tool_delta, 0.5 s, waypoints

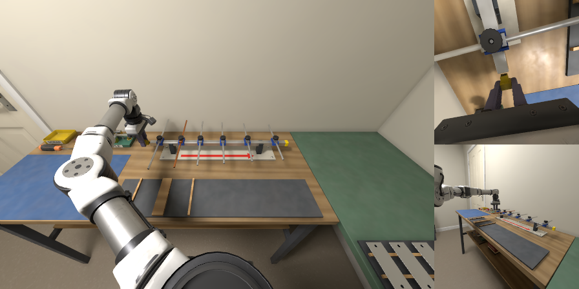R -347 493 566, 1 100 1, 0 1 -100, 21. Base. Head 0 42. Camera 1367, 0 67 74, 100 0 0

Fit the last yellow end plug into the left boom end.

R513502499500500500491 B500500500
